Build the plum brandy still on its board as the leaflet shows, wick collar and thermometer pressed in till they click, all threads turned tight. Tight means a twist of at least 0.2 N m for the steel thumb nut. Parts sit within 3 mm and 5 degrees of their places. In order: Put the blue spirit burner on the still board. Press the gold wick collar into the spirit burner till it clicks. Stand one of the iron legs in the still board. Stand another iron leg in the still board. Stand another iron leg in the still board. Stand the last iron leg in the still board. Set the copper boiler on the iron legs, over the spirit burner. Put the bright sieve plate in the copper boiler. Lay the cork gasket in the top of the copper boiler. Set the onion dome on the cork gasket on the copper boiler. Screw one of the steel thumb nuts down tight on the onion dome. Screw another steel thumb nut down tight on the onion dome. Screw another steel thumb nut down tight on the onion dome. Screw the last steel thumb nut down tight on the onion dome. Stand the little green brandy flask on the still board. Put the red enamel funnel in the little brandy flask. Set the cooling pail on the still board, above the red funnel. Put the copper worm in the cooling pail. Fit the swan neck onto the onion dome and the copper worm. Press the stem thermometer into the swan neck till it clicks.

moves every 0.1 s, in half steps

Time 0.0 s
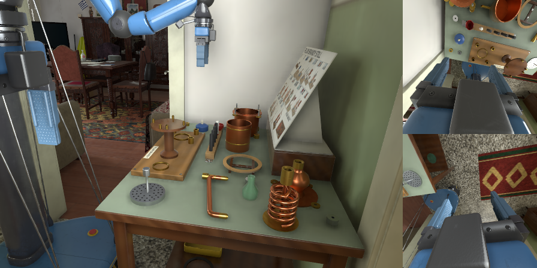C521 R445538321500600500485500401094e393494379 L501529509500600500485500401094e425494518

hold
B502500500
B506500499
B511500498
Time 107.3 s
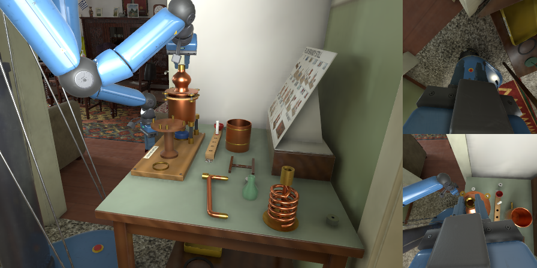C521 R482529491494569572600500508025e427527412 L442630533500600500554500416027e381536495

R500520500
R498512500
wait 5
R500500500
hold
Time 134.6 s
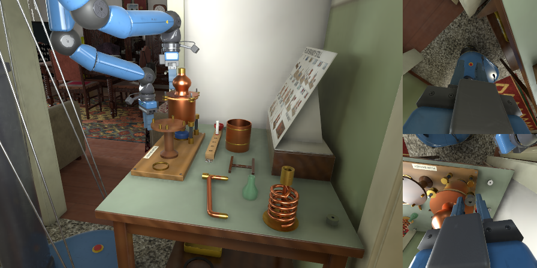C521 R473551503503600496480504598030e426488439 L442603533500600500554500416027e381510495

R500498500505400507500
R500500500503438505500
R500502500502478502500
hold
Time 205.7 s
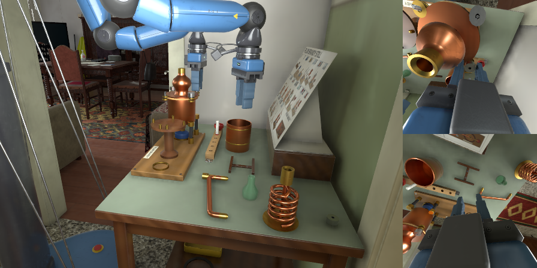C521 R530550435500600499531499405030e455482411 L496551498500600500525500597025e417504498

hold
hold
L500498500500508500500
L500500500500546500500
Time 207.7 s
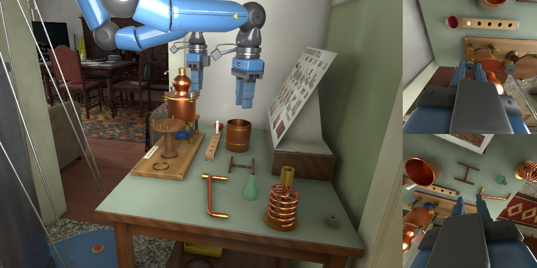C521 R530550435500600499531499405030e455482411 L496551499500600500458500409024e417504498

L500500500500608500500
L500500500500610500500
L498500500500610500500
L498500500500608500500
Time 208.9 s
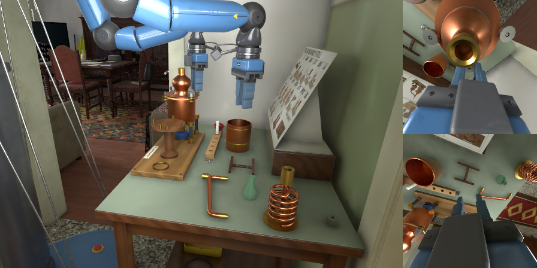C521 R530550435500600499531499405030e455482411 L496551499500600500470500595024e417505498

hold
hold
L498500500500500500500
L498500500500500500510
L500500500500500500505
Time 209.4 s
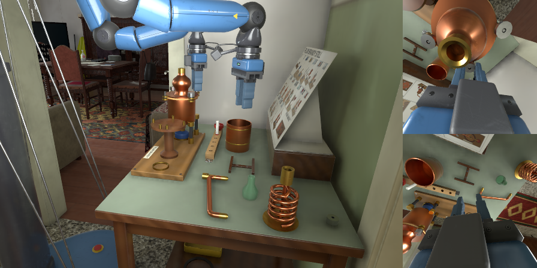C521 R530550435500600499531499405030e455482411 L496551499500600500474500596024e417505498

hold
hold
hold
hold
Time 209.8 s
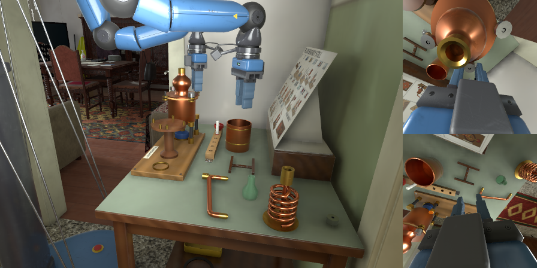C521 R530550435500600499531499405030e455482411 L496551499500600500474500596029e417505498

L500498500500492502500
L498498500497454504500
L498498500497414508500
L500498500499396508500
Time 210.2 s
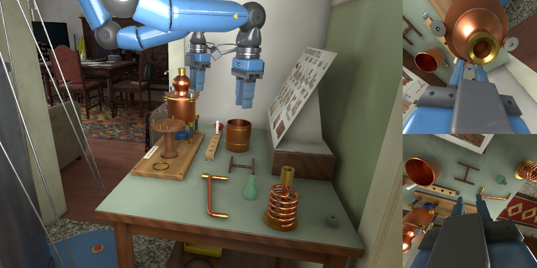C521 R530550435500600499531499405030e455482411 L496551498497600498435500576029e418504499

L500500500501392508500
L500500500503392507500
L500498500505392505500
L498498500506392503500
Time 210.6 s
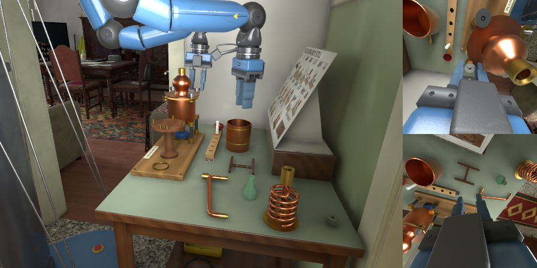C521 R530550435500600499531499405030e455482411 L496551499495600497400495504029e420503499

L498500500506392503500
L500500500505392505500
L500500500505392505500
L500500500506392503500
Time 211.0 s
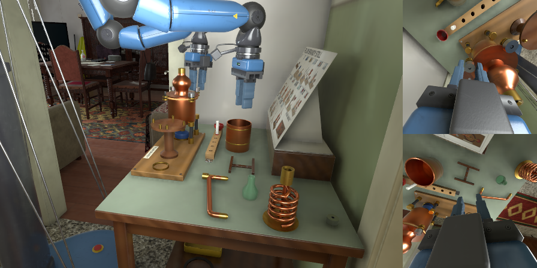C521 R530550435500600499531499405030e455482411 L496551499495600497429494430029e420503499

L500500500506392503500
L500498500506392503500
L500498500506392503500
L498500500505392505500
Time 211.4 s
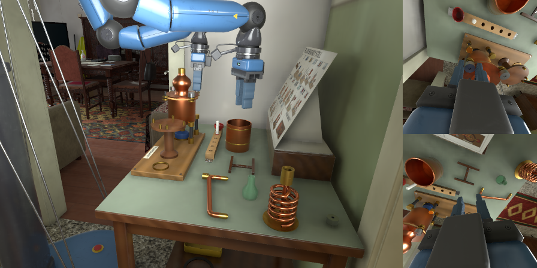C521 R530550435500600499531499405030e455482411 L496551499495600497503497400029e420503499

L498500500503392505500
L500498500506392503500
L500498500506392503500
L500500500506392503500
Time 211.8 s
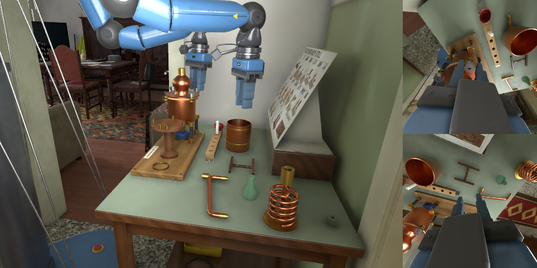C521 R530550435500600499531499405030e455482411 L496551499495600497575501434029e420503499

L500500500506392503500
L500500500505390505500
L500500500505390505500
L500500500506392503500
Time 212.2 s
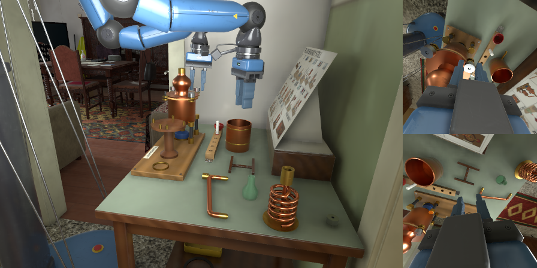C521 R530550435500600499531499405030e455482411 L496551499495600497599506511029e420503499

L500498500506392503500
L498498500506392501500
L498498500506392499500
L500500500507392495500
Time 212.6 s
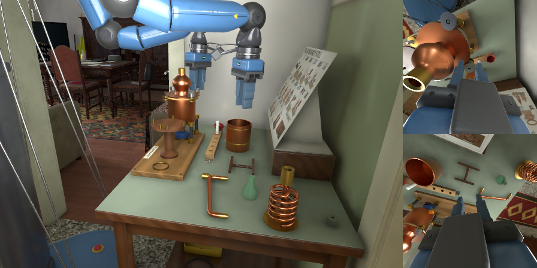C521 R530550435500600499531499405030e455482411 L496551499497600498560504580029e419504499

L500500500507400495500
L498500500505438497500
L500500500502478498500
hold
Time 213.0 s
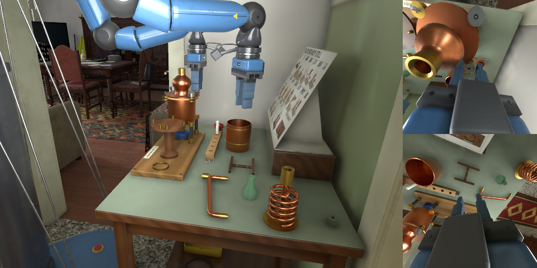C521 R530550435500600499531499405030e455482411 L496551499500600500525500597029e417504498

L500498498500500500471
hold
hold
hold
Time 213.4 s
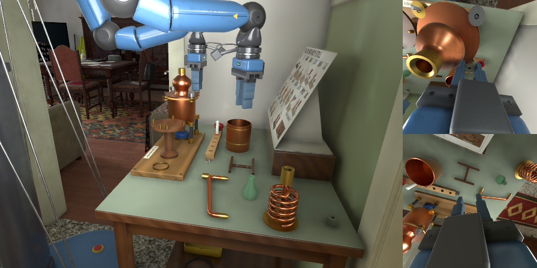C521 R530550435500600499531499405030e455482411 L496551499500600500525500597024e417504498

L498500500500508500500
L498500500500546500500
L500502500500586500500
L500502502500604500500
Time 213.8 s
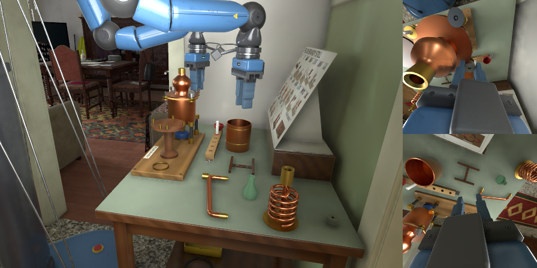C521 R530550435500600499531499405030e455482411 L496551498500600500564500577024e417504498

L498502502500608500500
L500502500500608500500
L500502500500610500500
L500502502500610500500
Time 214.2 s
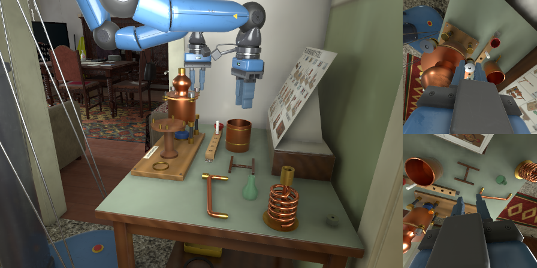C521 R530550435500600499531499405030e455482411 L496551498500600500600500505024e417504498

L500502502500608500500
L500502500500608500500
L500502500500610500500
L500502500500608500500
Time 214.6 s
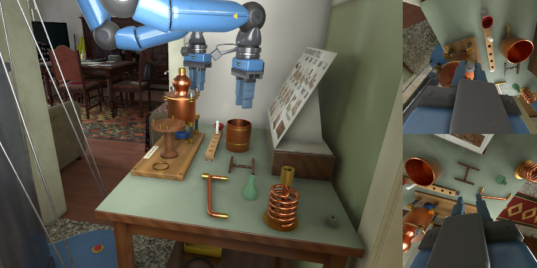C521 R530550435500600499531499405030e455482411 L496551499500600500572500430024e417504498

L500502500500608500500
L500502500500608500500
L500502502500608500500
L500502502500610500500
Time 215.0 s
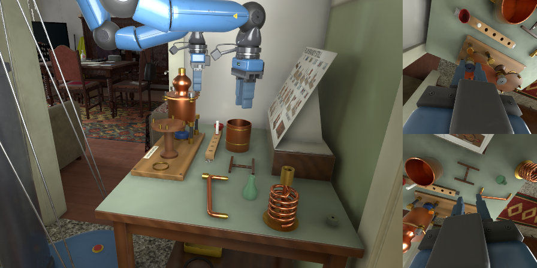C521 R530550435500600499531499405030e455482411 L496551499500600500498500400024e417504498

L500502500500610500500
L500502500500608500500
L500502500500608500500
L500502500500608500500
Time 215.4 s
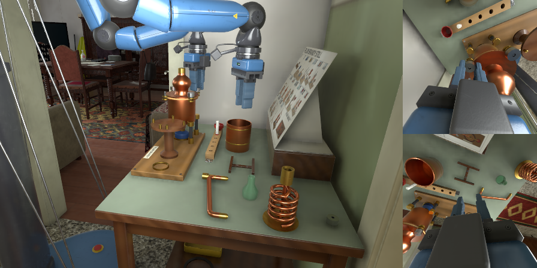C521 R530550435500600499531499405030e455482411 L496551499500600500425500433024e417504498

L500502500500608500500
L500502500500610500500
L500500500500610500500
L500500500500608500500
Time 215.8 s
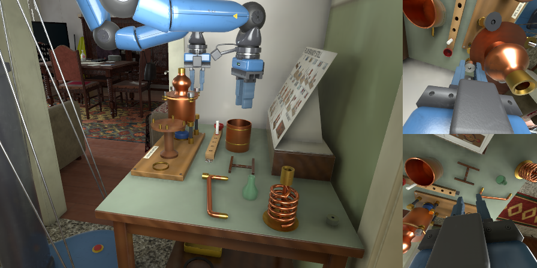C521 R530550435500600499531499405030e455482411 L496551499500600500400500510024e417504498

L500500500500608500500
L498500500500608500500
L498500500500608500500
L500500500500610500500
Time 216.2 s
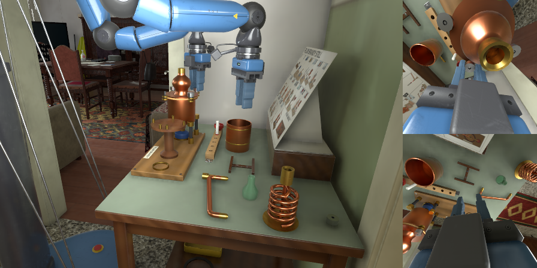C521 R530550435500600499531499405030e455482411 L496551499500600500439500579024e417505498

L500500500500602500500
L500500500500562500500
L500500500500522500500
hold
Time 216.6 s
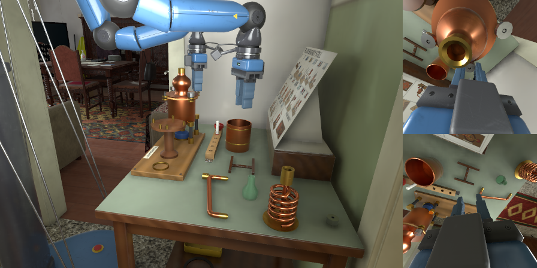C521 R530550435500600499531499405030e455482411 L496551499500600500474500597024e417504498

hold
L500500500500500500510
L500500500500500500505
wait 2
L498500500500492500500
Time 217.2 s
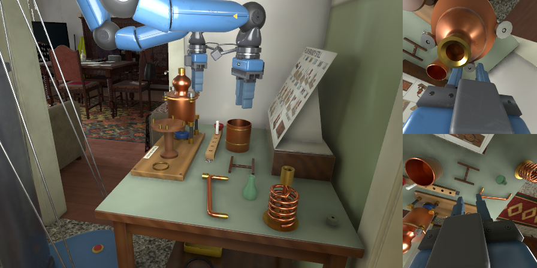C521 R530550435500600499531499405030e455482411 L496551499500600500474500597029e417504498

L498500500499454504500
L498498500497414508500
L500498500497396508500
L500500500501392508500
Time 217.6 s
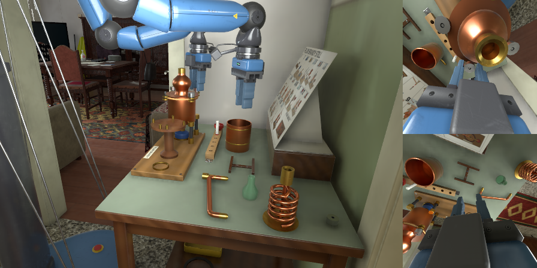C521 R530550435500600499531499405030e455482411 L496551499497600497428500569029e419504499

L500500500503390507500
L500500500503392505500
L498498500505392505500
L498498500505392505500
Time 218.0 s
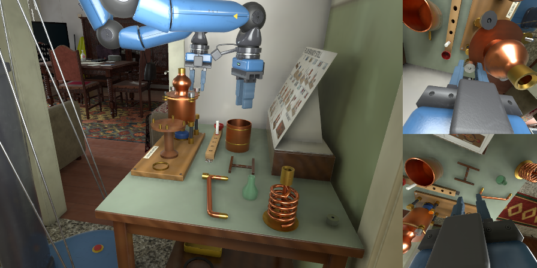C521 R530550435500600499531499405030e455482411 L496551499495600496400495494029e420503499

L500500500506392503500
L500500500506392503500
L500498500505392505500
L500500500505392505500
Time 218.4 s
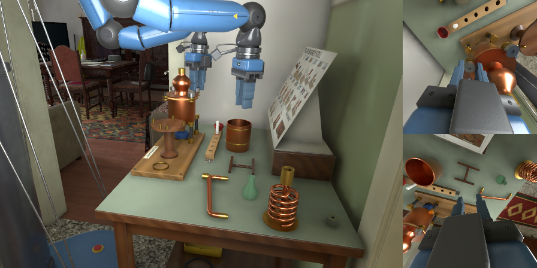C521 R530550435500600499531499405030e455482411 L496551499495600496437494423029e420503499

L500500500506392503500
L500500500506392503500
L498498500505392505500
L498498500505392505500
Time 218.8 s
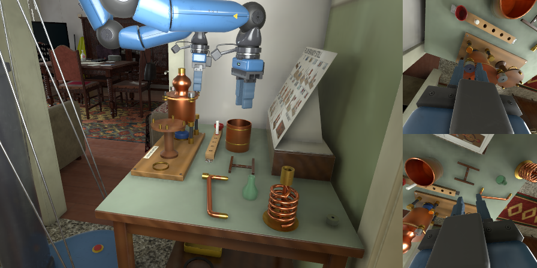C521 R530550435500600499531499405030e455482411 L496551499495600497514497401029e420503499

L500500500506392503500
L500500500506392503500
L500500500506392503500
L500498500506392503500
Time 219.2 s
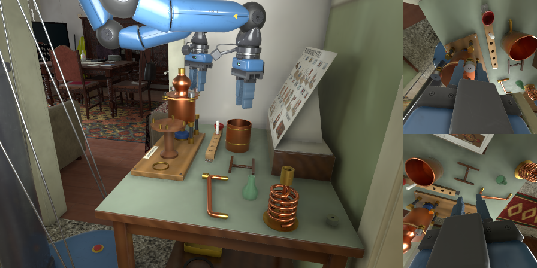C521 R530550435500600499531499405030e455482411 L496551499495600497582502442029e419504499

L500498500505392505500
L498500500505392505500
L500500500506390503500
L500500500506392503500
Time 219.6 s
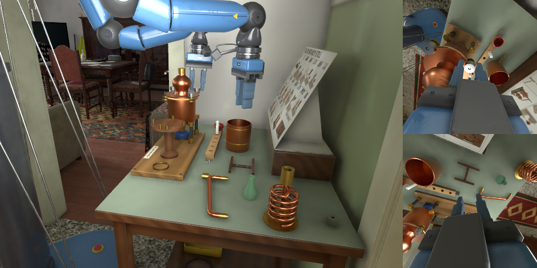C521 R530550435500600499531499405030e455482411 L496551499495600497598506521029e420503499

L500500500506392501500
L500498500506392499500
L498498500507392495500
L498500500507400493500
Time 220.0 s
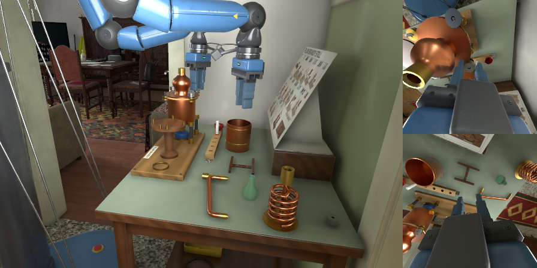C521 R530550435500600499531499405030e455482411 L496551499498600498551503586029e418504499

L500500500505436497500
hold
hold
L500500500500500500471
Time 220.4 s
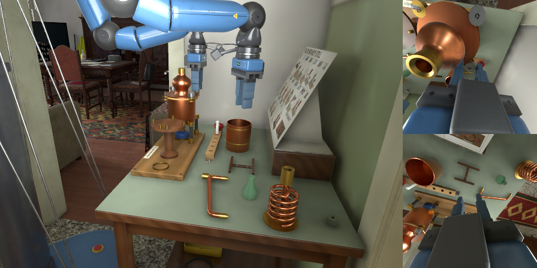C521 R530550435500600499531499405030e455482411 L496551499500600500525500597029e417504498

hold
hold
hold
hold
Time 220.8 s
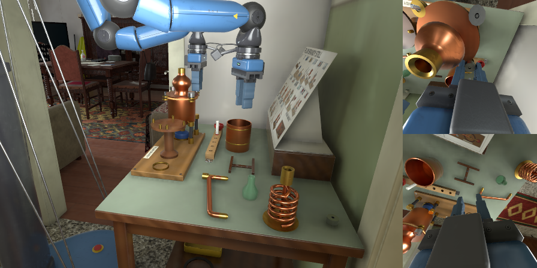C521 R530550435500600499531499405030e455482411 L496551499500600500525500597024e417504498

hold
L498500500500508500500
L498500500500544500500
L498500500500584500500
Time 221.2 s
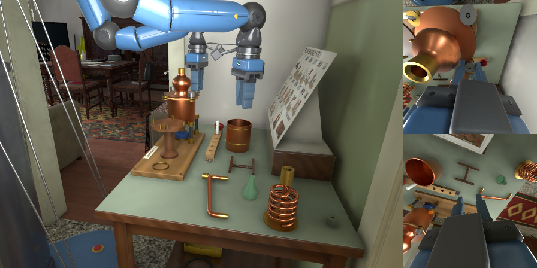C521 R530550435500600499531499405030e455482411 L496551499500600500547500588024e417504498

L498500500500602500500
L500500500500606500500
L500500500500606500500
L500500500500606500500
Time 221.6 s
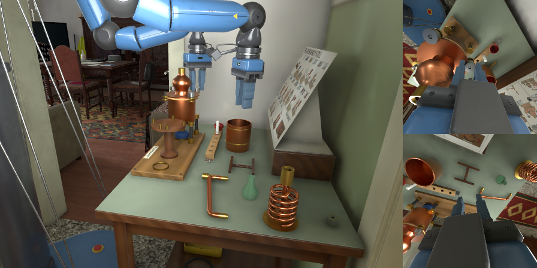C521 R530550435500600499531499405030e455482411 L496551499500600500596500528024e417504498

L500500500500606500500
L500500500500606500500
L502502502498608498500
L500500502498606498500
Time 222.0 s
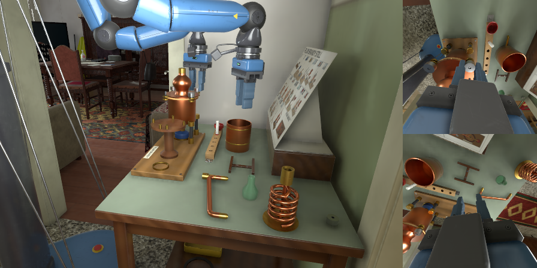C521 R530550435500600499531499405030e455482411 L496551499499600500587501451024e417504498

L500500502498604498500
L500500500500604498500
L500500500500606500500
L500500500500606500500
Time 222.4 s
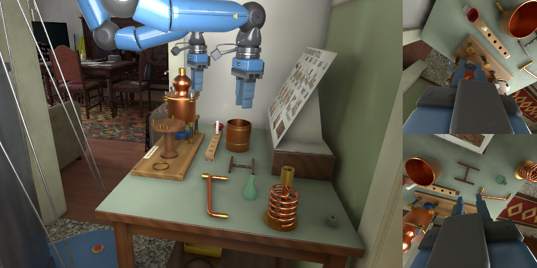C521 R530550435500600499531499405030e455482411 L496551499500600500525500403024e417505498

L500500500500606500500
L500500500500606500500
L500500500500606500500
L500500500500606500500
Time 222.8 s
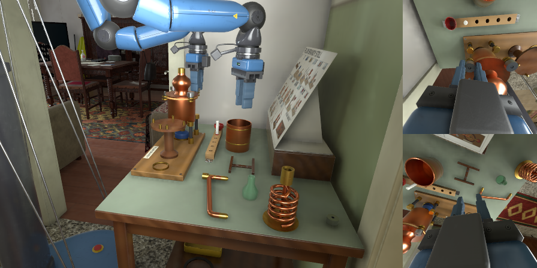C521 R530550435500600499531499405030e455482411 L496551499499600500449500414024e417504498

L502500500498608498500
L500500500500600498500
L498500500500562498500
L498500500500522500500
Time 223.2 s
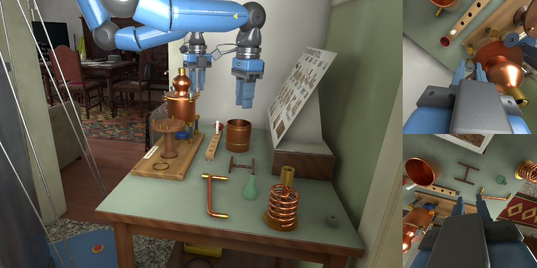C521 R530550435500600499531499405030e455482411 L496551499501600500411500455024e417505498

hold
hold
L498500500500544500500
L498500500500580500500
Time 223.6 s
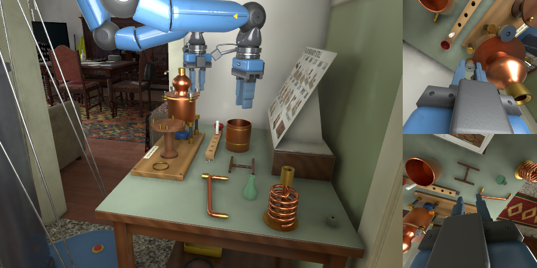C521 R530550435500600499531499405030e455482411 L496551499501600500403500475024e417505498

L498500500500560500500
L498500500500524500500
hold
hold
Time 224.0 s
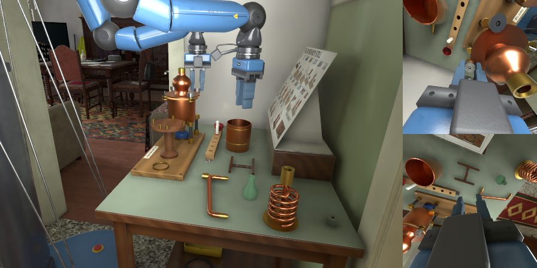C521 R530550435500600499531499405030e455482411 L496551499500600500400500493024e417505498

L498500498500506500500
L498500498500534500500
L498500500500566500500
L498500500500578500500
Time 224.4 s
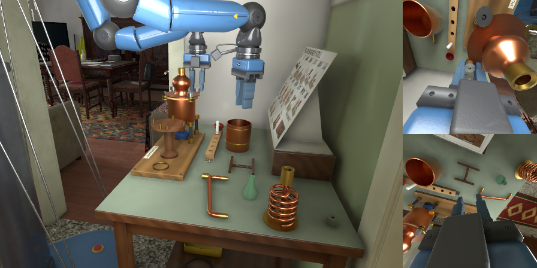C521 R530550435500600499531499405030e455482411 L496551499500600500403500525024e417505498

L498498500500580500500
L498498500500582500500
L498498500500576500500
L498498500500548500500
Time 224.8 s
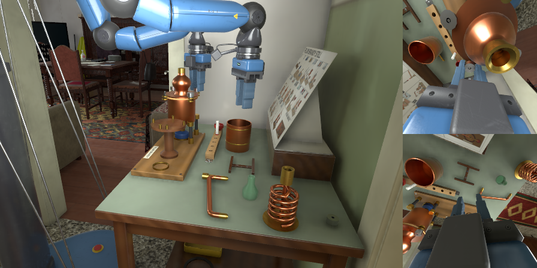C521 R530550435500600499531499405030e455482411 L496551498500600500430500571024e417505498

hold
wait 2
L498500502500502500510
L498500502500502500505
hold
